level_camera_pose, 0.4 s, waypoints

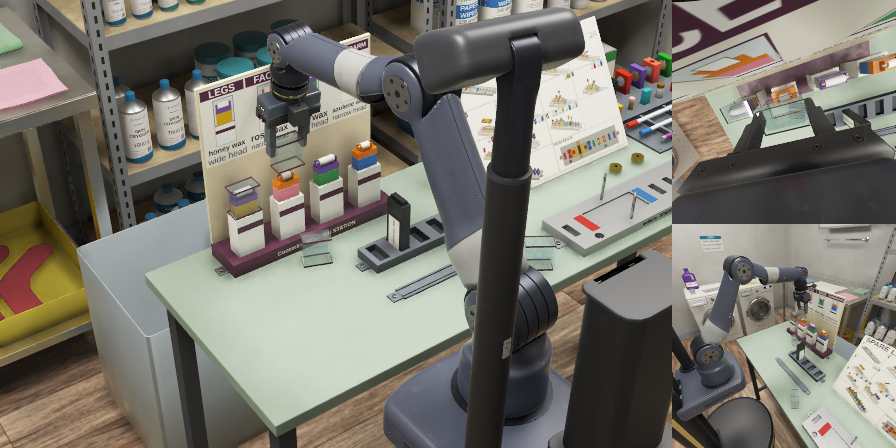R -111 1006 1637, -9 99 14, 84 0 55, 57. Base. Camera 1245, -1 59 81, 100 2 0
R472752659491599514584500555057 B500500500

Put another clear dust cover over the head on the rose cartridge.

R471753661490598515583500555054
